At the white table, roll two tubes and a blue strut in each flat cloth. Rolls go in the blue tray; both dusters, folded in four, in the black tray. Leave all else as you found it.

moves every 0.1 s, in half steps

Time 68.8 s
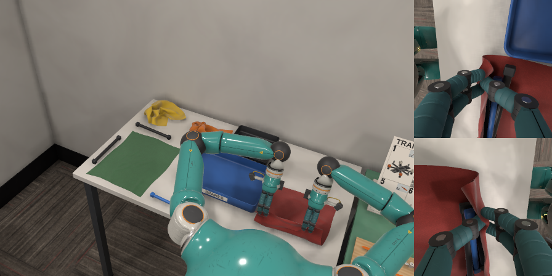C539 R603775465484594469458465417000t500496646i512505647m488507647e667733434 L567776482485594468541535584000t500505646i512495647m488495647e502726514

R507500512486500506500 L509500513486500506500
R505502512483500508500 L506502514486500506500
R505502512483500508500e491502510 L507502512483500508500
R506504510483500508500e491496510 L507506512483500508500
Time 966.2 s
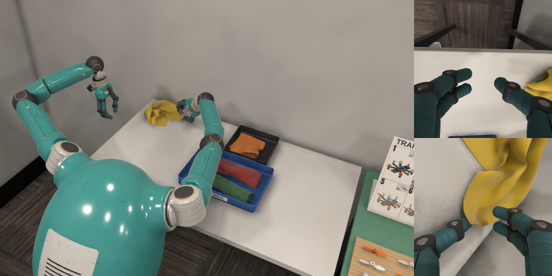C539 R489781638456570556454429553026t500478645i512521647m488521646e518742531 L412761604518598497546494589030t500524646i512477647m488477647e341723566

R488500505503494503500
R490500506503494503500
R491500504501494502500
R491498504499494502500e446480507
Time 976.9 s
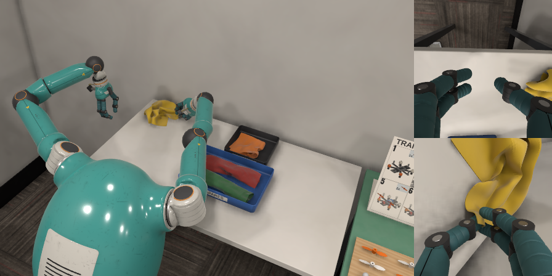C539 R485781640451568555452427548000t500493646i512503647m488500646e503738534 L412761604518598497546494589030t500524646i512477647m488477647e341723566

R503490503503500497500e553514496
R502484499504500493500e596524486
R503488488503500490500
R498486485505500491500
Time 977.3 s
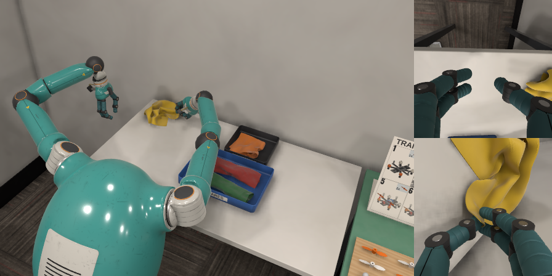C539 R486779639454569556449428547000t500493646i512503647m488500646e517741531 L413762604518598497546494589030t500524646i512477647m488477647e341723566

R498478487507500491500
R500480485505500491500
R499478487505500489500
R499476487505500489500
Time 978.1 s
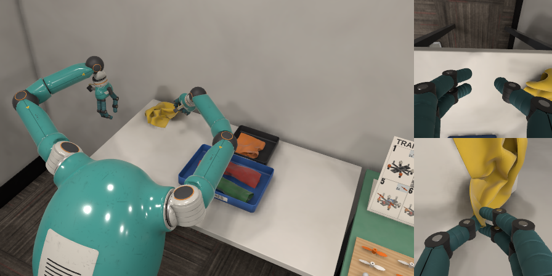C539 R485769632466571561437434541000t500493646i512503648m488500646e531735527 L412761604518598497546494589030t500524646i512477647m488477647e341723566

R497474482501494484500
R495472482501494484500
R495470482501494482500
R495470482501494482500
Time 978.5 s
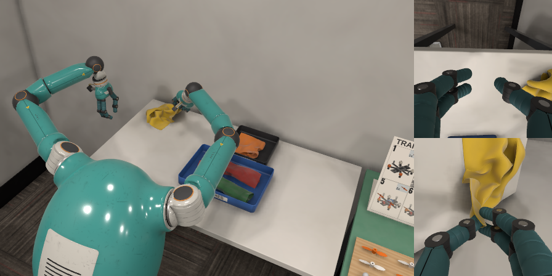C539 R485764628473575561427443538000t500493646i512503648m488500646e532729526 L412761604518598497546494589030t500524646i512477647m488477647e341723566

R495470480499492481500
R493470479499492481500
R494468477499492481500
R494468477501494482500
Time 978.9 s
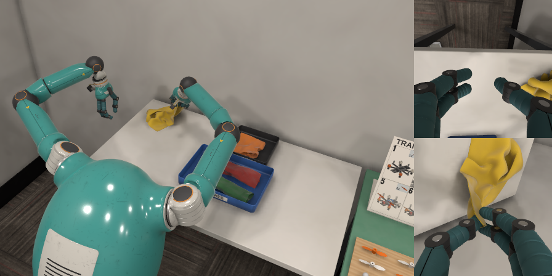C539 R484757624480578559418454533000t500493646i512503648m488500646e532723525 L412761604518598497546494589030t500524646i512477647m488477647e341723566

R494468477501494482500
R492470477500492479500
R492468477500492479500
R492468477500492479500
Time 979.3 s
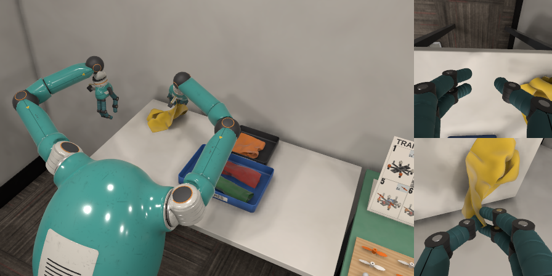C539 R482751619489580559410466529000t500493646i512503648m488500646e531717524 L412761604518598497546494589030t500524646i512477647m488477647e341723566

R494468477500492479500
R494468476500492479500
R494468476499490481500
R494466476499488481500
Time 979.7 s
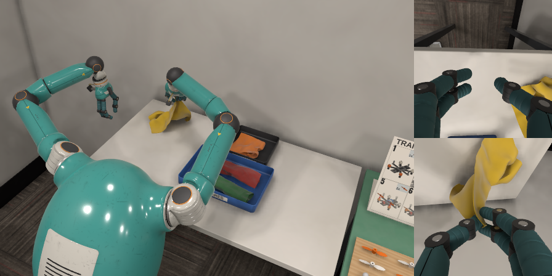C539 R481745614497581559405479524000t500493646i512503648m488500646e530711523 L412761604518598497546494589030t500524646i512477647m488477647e341723566

R494466477497484482500
R496468476496478484500
R498468477494476486500
R498466477494478486500
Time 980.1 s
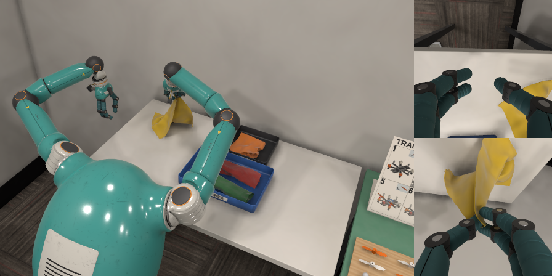C539 R481737608499583556401493509000t500493646i512504648m488500646e529706521 L412761604518598497546494589030t500524646i512477647m488477647e341723566

R496466476494478486500e497472489
R496466476496476486500
R496468476496476486500
R498468477494478486500
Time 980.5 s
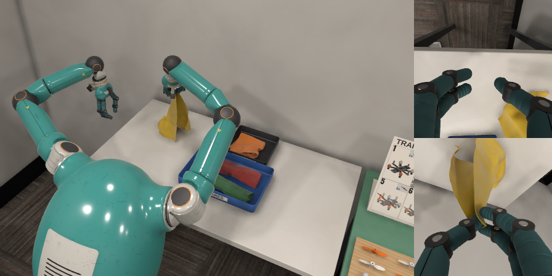C539 R480730604498584554400502494000t500493646i512504648m488500646e529701519 L412761604518598497546494589030t500524646i512477647m488477647e341723566

R498468477494478486500
R498468477496478486500
R498470479496478486500
R498470479494478486500
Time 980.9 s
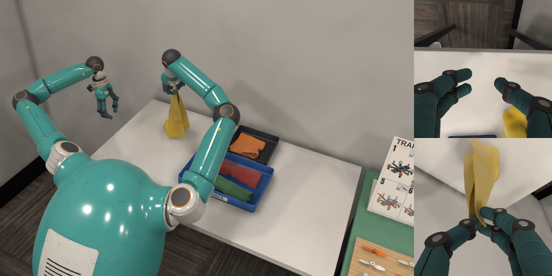C539 R479723598499587550404513475000t500493646i512504648m488500646e528697518 L412761604518598497546494589030t500524646i512477647m488477647e341723566

R498472479494478486500
R498474479495480488500
R500474479495480488500
R499474481496480486500
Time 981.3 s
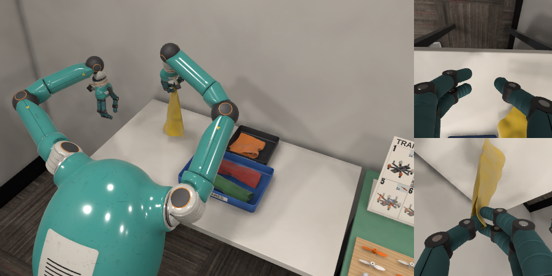C539 R479718594500589546410520462000t500493646i512504648m488500646e527694517 L412761604518598497546494589030t500524646i512477647m488477647e341723566

R499478483495478488500
R499478483496478491500
R501478482496480491500
R501480484496480491500
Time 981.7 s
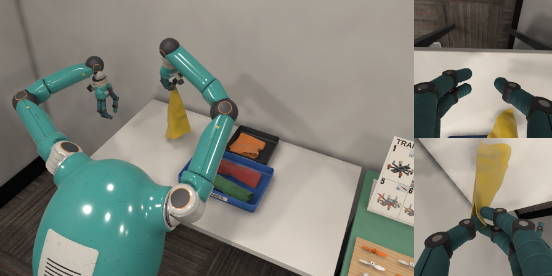C539 R479713590500590544419526447000t500493646i512504648m488500646e526691515 L412761604518598497546494589030t500524646i512477647m488477647e341723566

R500482485496480491500
R500482485496480491500e496486491
R500482485496482491500
R500484485498482491500
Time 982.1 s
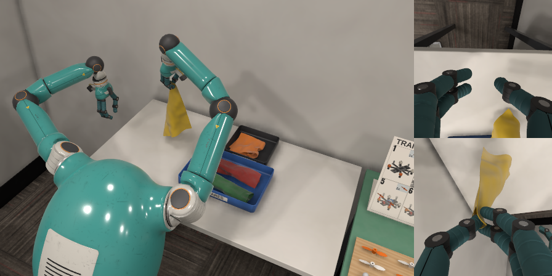C539 R479708586500591541431530434000t500493646i512504648m488500646e525689514 L412761604518598497546494589030t500524646i512477647m488477647e341723566

R499486487498482493500
R501486488498484493500
R501486488498486493500
R499486489498486493500
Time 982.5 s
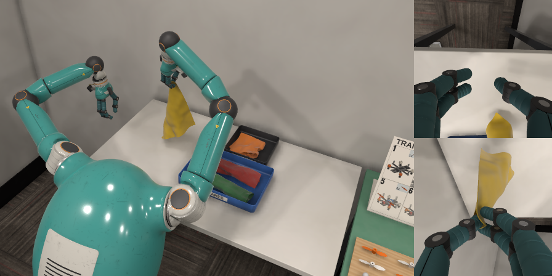C539 R479705583500592540441533426000t500493646i512504648m488500646e525688513 L412761604518598497546494589030t500524646i512477647m488477647e341723566

R499488489497486495500
R501490490497486495500e498486491
R502492492498488493500e496486491
R500492492498488493500e495490495
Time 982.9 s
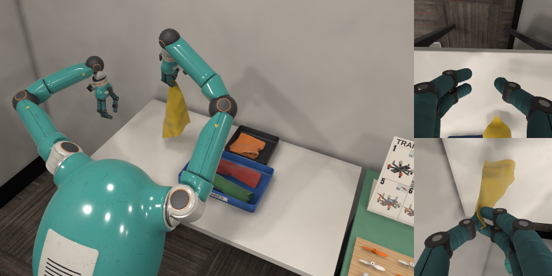C539 R479703581500592539450534420000t500493646i512504648m488500646e524685512 L412761604518598497546494589030t500524646i512477647m488477647e341723566

R499496496
hold
R500500500
hold
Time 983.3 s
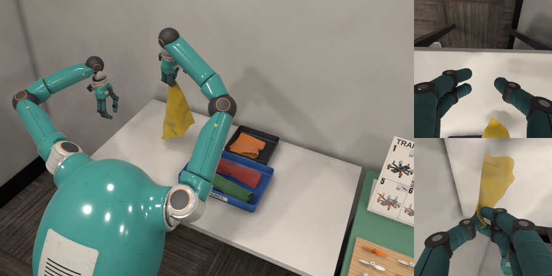C539 R479703581501593538453534418000t500493646i512504648m488500646e524685511 L412761604518598497546494589030t500524646i512477647m488477647e341723566

hold
hold
hold
hold
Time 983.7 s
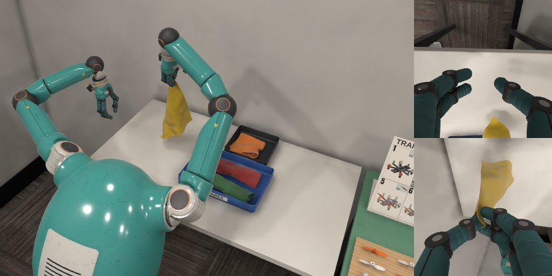C539 R479703580501593538453534418000t500493646i512504648m488500646e524685511 L412761604518598497546494589030t500524646i512477647m488477647e341723566

hold
hold
hold
hold
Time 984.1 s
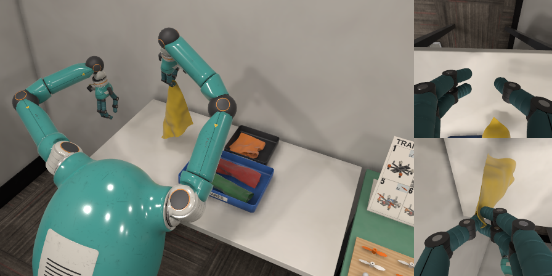C539 R479703580501593538453534418000t500493646i512504648m488500646e524685511 L412761604518598497546494589030t500524646i512477647m488477647e341723566

hold
hold
hold
hold
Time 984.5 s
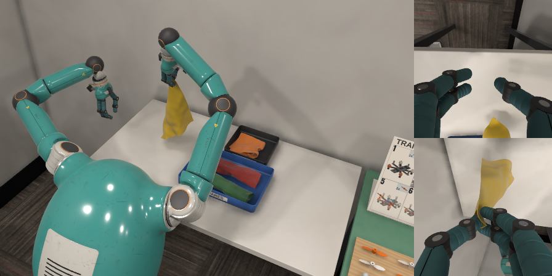C539 R479703581501593538453534418000t500493646i512504648m488500646e524685511 L412761604518598497546494589030t500524646i512477647m488477647e341723566

hold
hold
hold
hold
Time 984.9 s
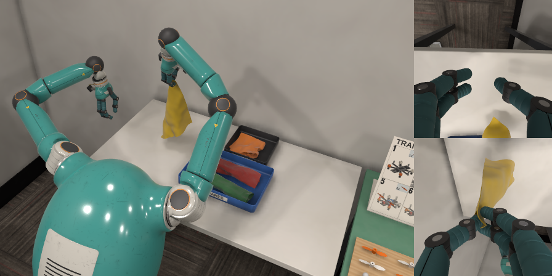C539 R479703581501593538453534418000t500493646i512504648m488500646e524685511 L412761604518598497546494589030t500524646i512477647m488477647e341723566

hold
hold
hold
hold
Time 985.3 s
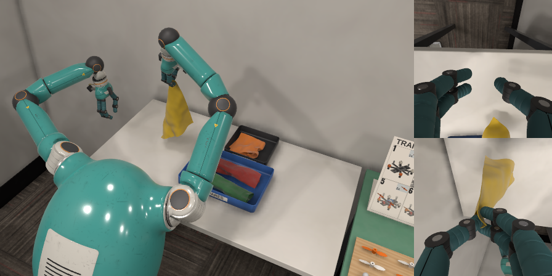C539 R479703581501593538453534418000t500493646i512504648m488500646e524685511 L412761604518598497546494589030t500524646i512477647m488477647e341723566

hold
hold
hold
hold
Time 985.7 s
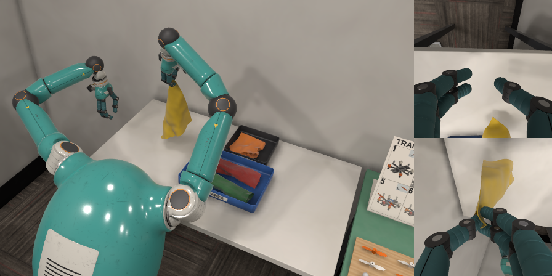C539 R479703581501593538453534418000t500493646i512504648m488500646e524685511 L412761604518598497546494589030t500524646i512477647m488477647e341723566

hold
hold
hold
hold
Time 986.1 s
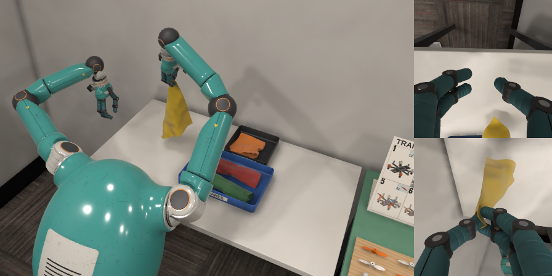C539 R479703581501593538453534418000t500493646i512504648m488500646e524685511 L412761604518598497546494589030t500524646i512477647m488477647e341723566

hold
hold
hold
hold
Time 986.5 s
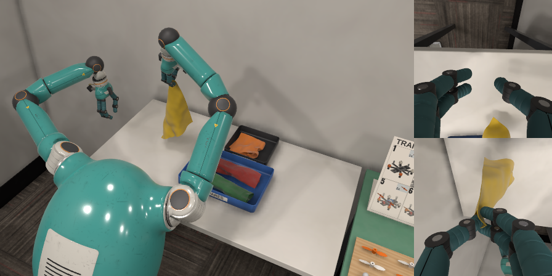C539 R479703581501593538453534418000t500493646i512504648m488500646e524685511 L412761604518598497546494589030t500524646i512477647m488477647e341723566

hold
hold
hold
hold
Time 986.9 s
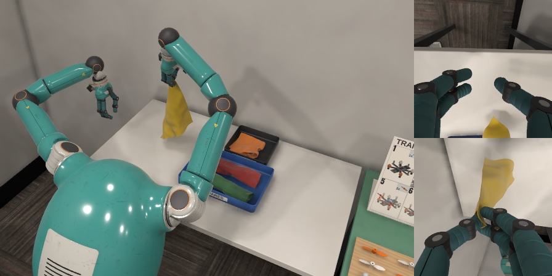C539 R479703581501593538453534418000t500493646i512504648m488500646e524685511 L412761604518598497546494589030t500524646i512477647m488477647e341723566

hold
hold
hold
hold
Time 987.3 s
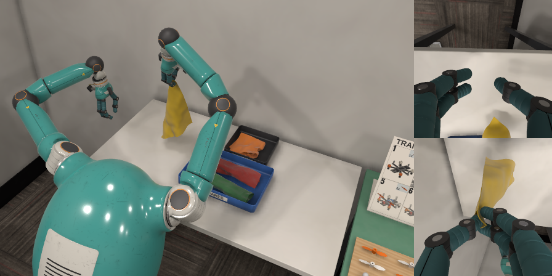C539 R479703581501593538453534418000t500493646i512504648m488500646e524685511 L412761604518598497546494589030t500524646i512477647m488477647e341723566

hold
hold
hold
hold
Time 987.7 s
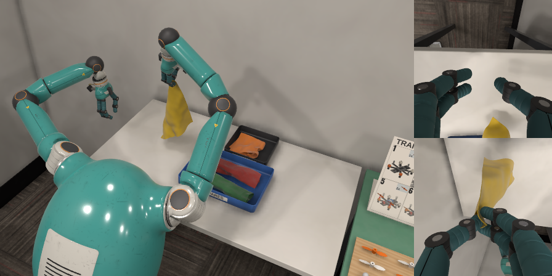C539 R479703581501593538453534418000t500493646i512504648m488500646e524685511 L412761604518598497546494589030t500524646i512477647m488477647e341723566

hold
hold
hold
hold
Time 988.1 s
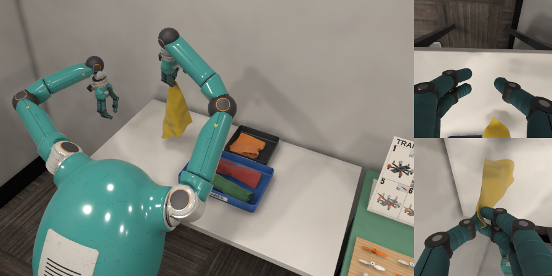C539 R479703581501593538453534418000t500493646i512504648m488500646e524685511 L412761604518598497546494589030t500524646i512477647m488477647e341723566

hold
hold
hold
hold
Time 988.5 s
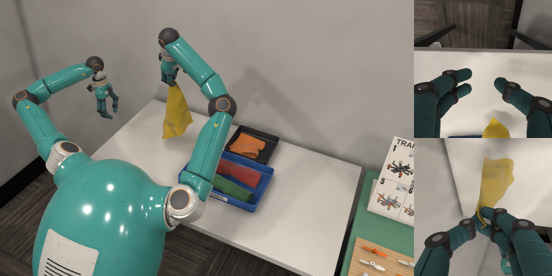C539 R479703581501593538453534418000t500493646i512504648m488500646e524685511 L412761604518598497546494589030t500524646i512477647m488477647e341723566

hold
hold
hold
hold
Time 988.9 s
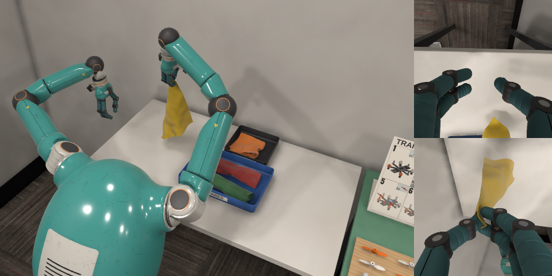C539 R479703581501593538453534418000t500493646i512504648m488500646e524685511 L412761604518598497546494589030t500524646i512477647m488477647e341723566

hold
hold
hold
hold
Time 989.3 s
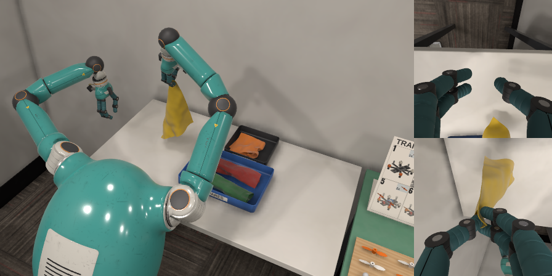C539 R479703581501593538453534418000t500493646i512504648m488500646e524685511 L412761604518598497546494589030t500524646i512477647m488477647e341723566

hold
hold
hold
hold
hold
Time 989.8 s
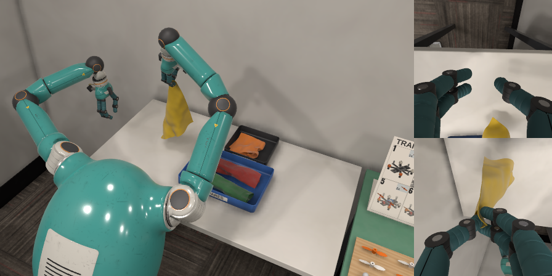C539 R479703581501593538453534418000t500493646i512504648m488500646e524685511 L412761604518598497546494589030t500524646i512477647m488477647e341723566

hold
hold
hold
hold
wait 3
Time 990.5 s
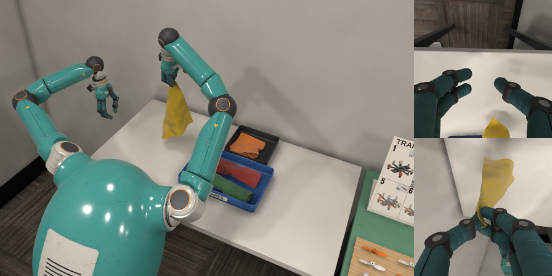C539 R479703581501593538453534418000t500493646i512504648m488500646e524685511 L412761604518598497546494589030t500524646i512477647m488477647e341723566

hold
hold
hold
hold
hold
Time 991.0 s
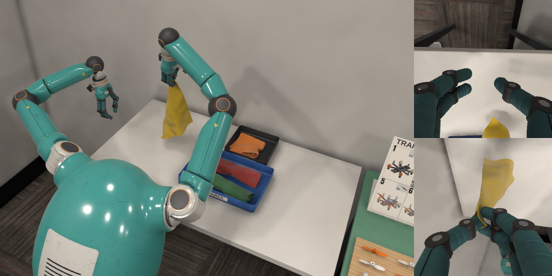C539 R479703581501593538453534418000t500493646i512504648m488500646e524685511 L412761604518598497546494589030t500524646i512477647m488477647e341723566

hold
hold
hold
hold
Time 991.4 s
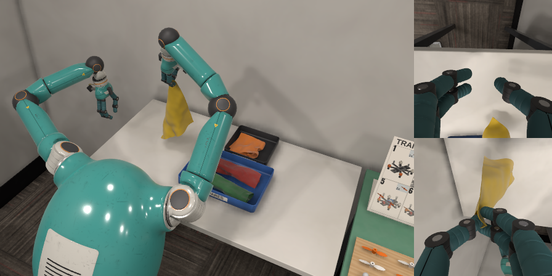C539 R479703581501593538453534418000t500493646i512504648m488500646e524685511 L412761604518598497546494589030t500524646i512477647m488477647e341723566

hold
hold
hold
hold
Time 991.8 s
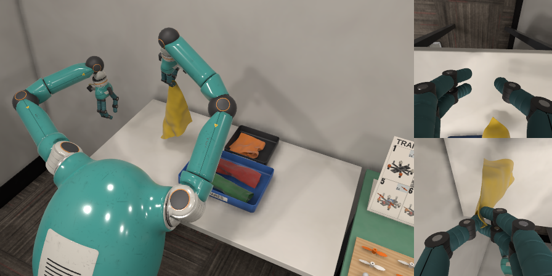C539 R479703581501593538453534418000t500493646i512504648m488500646e524685511 L412761604518598497546494589030t500524646i512477647m488477647e341723566

hold
hold
R500500500502496499500 L504498499497500495500t500499500i500501500m500501500
R500498500504494495500 L508496500494500490500
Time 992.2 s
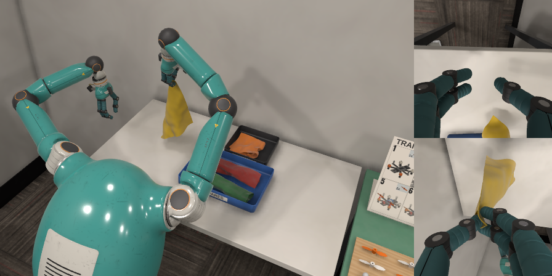C539 R479702581501592539455535418000t500493646i512504648m488500646e524685511 L413761604521598496546494589029t500524646i512478647m488477647e341723565

R502498501505492491500 L512496501493500488500
R502498501507492490500 L515496500492500485500
R502498501507490491500 L515496498492500485500
R502498501507488490500 L515494500490500483500
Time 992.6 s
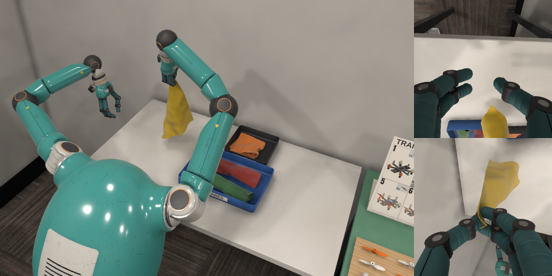C539 R479702581504590543463541417000t500493646i512504648m488500646e525685511 L416760604531595490545495589028t500523646i512478647m488478647e341724565

R501498502508488488500 L516494501489500480500
R501498502508488488500 L519494499489500480500
R502498501508488488500 L521494500489500480500
R502498501510488488500 L521494500489500480500
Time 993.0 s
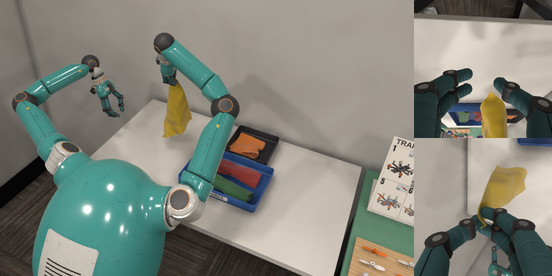C539 R480702581509587549475549417000t500493646i512504648m488500646e526684510 L421759604544588482544496590028t500523646i512478647m488478647e341725565

R502498501510488486500 L521494500488502478500
R502500501508486486500 L521496500488502478500
R501498502508486486500 L521494500488500478500
R501498502510486488500 L521494500488500478500
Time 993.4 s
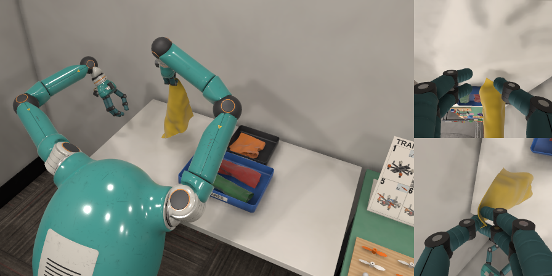C539 R480701582512583555487556418000t500493646i512505648m488500646e528684509 L425757603556579475544497590028t500523646i512478647m488478647e341727566

R502498501510486488500 L521494500488500478500
R502498501508486488500 L521496500488500478500
R502498501508488486500 L519496499489500480500
R502500501508488488500 L519496499489500480500
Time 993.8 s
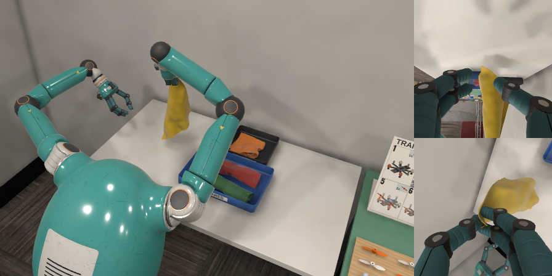C539 R481701582514577562502563422000t500493646i512505648m488500646e530684508 L430756603568565468544498590028t500523646i512478647m488478647e341730566

R502498501510488488500 L519496499489500480500
R502498501507488490500 L519496499490500483500
R501500502507490490500 L517496499490500485500
R502500501507492491500e507496491 L515496500492500485500
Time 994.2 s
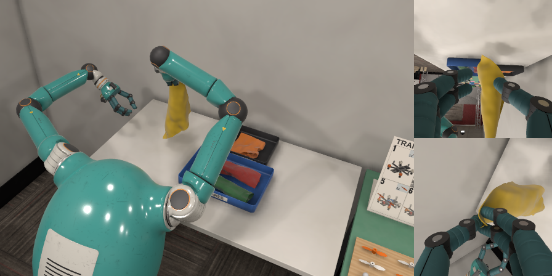C539 R481701582515572568514566426000t500493646i512505648m488500646e532684507 L434755603576554463544500590028t500523646i512478647m488478647e342733567

R502500501507492491500 L513498499494500486500
R502498501504492493500 L511498499495500488500
L506498500496500493500
hold
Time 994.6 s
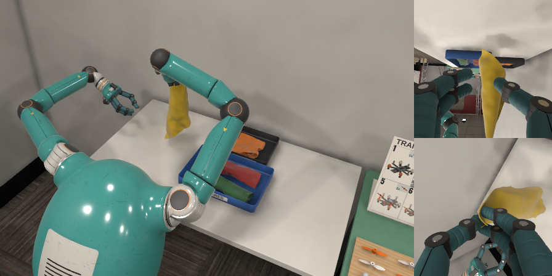C539 R482700583515570570519567429000t500493646i512505648m488500646e533684505 L436754603580547461544500590028t500523646i512478647m488478647e342736568

hold
hold
hold
hold
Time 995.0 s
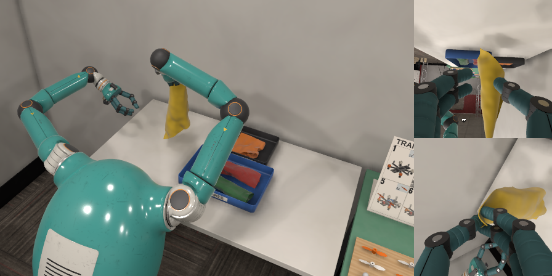C539 R482700583515570570519567429000t500493646i512505648m488500646e533684505 L436754603580547461544500590028t500523646i512478647m488478647e342736568

hold
hold
hold
hold
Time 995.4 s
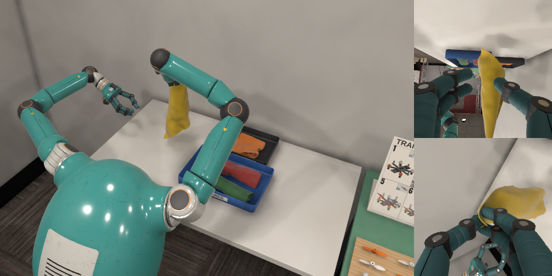C539 R482700583515570570519567429000t500493646i512505648m488500646e533684505 L436754603580547461544500590028t500523646i512478647m488478647e342736568

hold
hold
hold
hold
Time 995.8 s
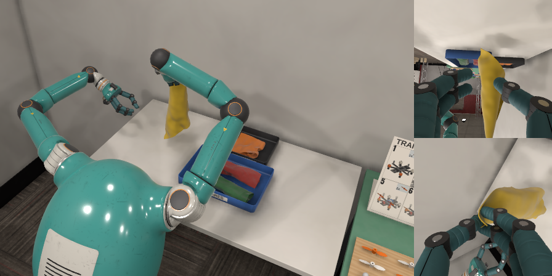C539 R482700583515570570519567429000t500493646i512505648m488500646e533684505 L436754603580547461544500590028t500523646i512478647m488478647e342736568

hold
hold
hold
hold
hold
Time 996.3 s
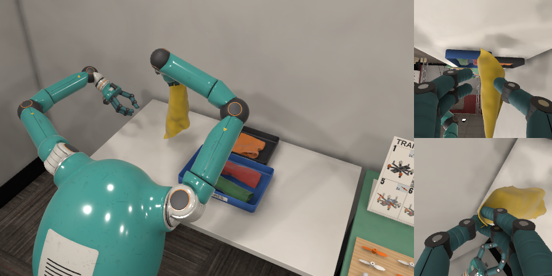C539 R482700583515570570519567429000t500493646i512505648m488500646e533684505 L436754603580547461544500590028t500523646i512478647m488478647e342736568

hold
hold
hold
hold
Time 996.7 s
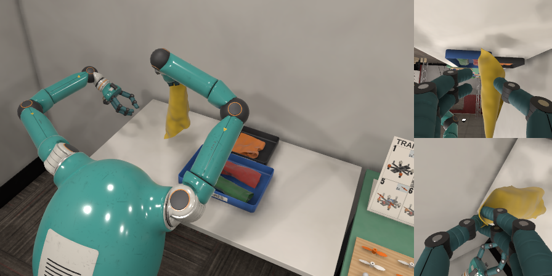C539 R482700583515570570519567429000t500493646i512505648m488500646e533684505 L436754603580547461544500590028t500523646i512478647m488478647e342736568

hold
hold
hold
hold
